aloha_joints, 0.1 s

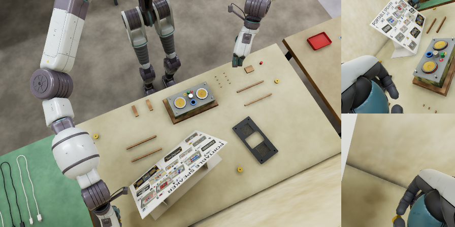R joints 62 44 -55 55 48 -49 27, 873 -528 62, 0 0 -100, 96 -27 0, 0, tips 24 42 133, 27 69 135, 9 55 79. L joints 21 72 -27 138 57 -60 21, 446 243 193, 0 0 -100, -81 58 0, 4, tips 24 -41 133, 26 -76 136, 9 -54 93. Torso joints 568. Base. Camera 861 -262 1185, -29 12 -95, 41 91 -1
[0.364, 1.254, -0.467, 2.409, 0.994, -1.050, 0.358, 0.04, 0.024, -0.041, 0.133, 0.026, -0.076, 0.136, 0.009, -0.054, 0.093, 1.084, 0.763, -0.954, 0.957, 0.846, -0.860, 0.474, 0.00, 0.024, 0.042, 0.133, 0.027, 0.069, 0.135, 0.009, 0.055, 0.079, 0.568, 0.000, 0.000, 0.000]

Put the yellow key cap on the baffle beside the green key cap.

[0.364, 1.254, -0.467, 2.409, 0.994, -1.050, 0.358, 0.04, 0.024, -0.042, 0.133, 0.026, -0.076, 0.136, 0.008, -0.054, 0.093, 1.121, 0.769, -0.937, 0.914, 0.888, -0.878, 0.402, 0.00, 0.025, 0.050, 0.129, 0.028, 0.062, 0.131, 0.009, 0.055, 0.079, 0.568, 0.000, 0.000, 0.000]
